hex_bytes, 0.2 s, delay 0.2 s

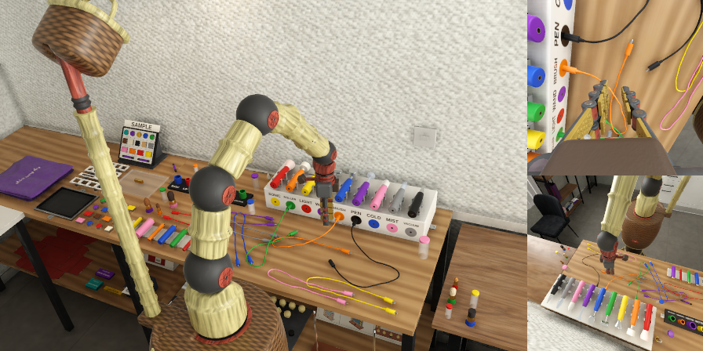R 93 1188 1426, -1 100 1, -19 0 -98, 22. Base. Camera 1319, -6 57 82, 99 11 0

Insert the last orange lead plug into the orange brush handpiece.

8AB8447EB8128018BFD4E800800800
